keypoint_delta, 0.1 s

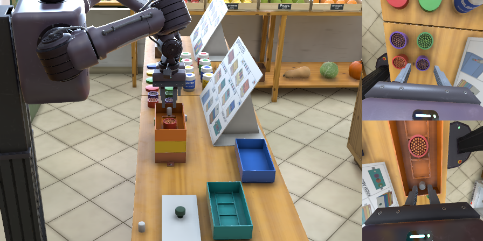R -30 710 1525, 1 100 0, -100 1 -4, 27. L -30 779 1782, 0 100 0, 100 0 4, 60. Base. Camera 840, 1 45 89, 100 -2 0

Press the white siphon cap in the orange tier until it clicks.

R486496498499499500499499500 L500500500 B500500500
